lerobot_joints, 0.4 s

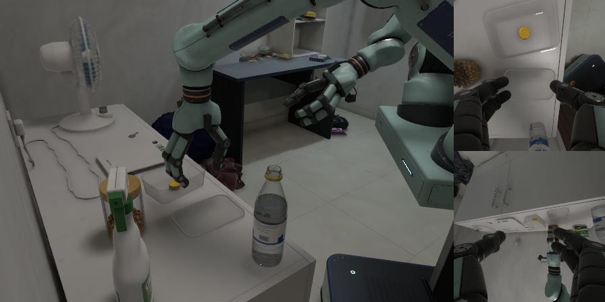R joints -94 46 -56 147 16 -36 -57, 477 60 202, 77 28 -57, -34 94 0, 92, tips 0 -58 176, 15 56 178, -15 56 178. L joints 2 46 -2 75 -41 70 37, 699 292 110, 0 0 -100, -67 -74 0, 78, tips 0 52 176, 15 -49 178, -15 -49 178. Torso joints 518. Camera 511 961 510, 16 -88 -45, -98 -18 1
{"right_j1.pos": -94.4, "right_j2.pos": 45.5, "right_j3.pos": -55.5, "right_j4.pos": 146.6, "right_j5.pos": 15.6, "right_j6.pos": -35.7, "right_j7.pos": -56.9, "right_grip.pos": 60, "right_thumb_x.pos": 0.0, "right_thumb_y.pos": -57.9, "right_thumb_z.pos": 176.2, "right_index_x.pos": 15.2, "right_index_y.pos": 56.1, "right_index_z.pos": 177.7, "right_middle_x.pos": -15.2, "right_middle_y.pos": 56.2, "right_middle_z.pos": 178.0, "left_j1.pos": 2.2, "left_j2.pos": 46.1, "left_j3.pos": -1.5, "left_j4.pos": 75.0, "left_j5.pos": -41.3, "left_j6.pos": 69.8, "left_j7.pos": 36.9, "left_grip.pos": 51, "left_thumb_x.pos": 0.0, "left_thumb_y.pos": 51.7, "left_thumb_z.pos": 176.3, "left_index_x.pos": 15.2, "left_index_y.pos": -49.2, "left_index_z.pos": 177.8, "left_middle_x.pos": -15.2, "left_middle_y.pos": -48.7, "left_middle_z.pos": 177.7, "t1.pos": 518.0}

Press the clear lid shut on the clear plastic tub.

{"right_j1.pos": -94.6, "right_j2.pos": 45.5, "right_j3.pos": -55.6, "right_j4.pos": 146.7, "right_j5.pos": 15.7, "right_j6.pos": -35.5, "right_j7.pos": -56.9, "right_grip.pos": 60, "right_thumb_x.pos": 0.0, "right_thumb_y.pos": -58.2, "right_thumb_z.pos": 176.2, "right_index_x.pos": 15.2, "right_index_y.pos": 56.5, "right_index_z.pos": 177.7, "right_middle_x.pos": -15.2, "right_middle_y.pos": 56.3, "right_middle_z.pos": 178.0, "left_j1.pos": 7.0, "left_j2.pos": 46.3, "left_j3.pos": -0.1, "left_j4.pos": 83.1, "left_j5.pos": -41.9, "left_j6.pos": 59.7, "left_j7.pos": 38.2, "left_grip.pos": 53, "left_thumb_x.pos": 0.0, "left_thumb_y.pos": 51.7, "left_thumb_z.pos": 176.2, "left_index_x.pos": 15.2, "left_index_y.pos": -50.5, "left_index_z.pos": 177.8, "left_middle_x.pos": -15.2, "left_middle_y.pos": -50.0, "left_middle_z.pos": 177.6, "t1.pos": 517.8}
